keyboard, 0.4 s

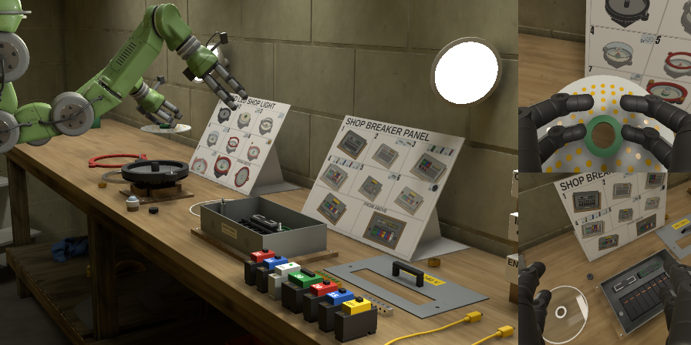R -57 209 1765, 69 72 5, 7 0 -100, 126, tips 18 -74 147, 18 74 147, -18 74 147, -18 -74 147. L -285 358 2312, 54 69 49, 67 1 -74, 24, tips 18 22 128, 18 -18 128, -18 -27 130, -18 26 130. Base. Camera 544, 0 22 98, 100 0 0

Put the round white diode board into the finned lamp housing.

R> a1 r1 w4 L> a1 f1 w3 B 1 3 0.0
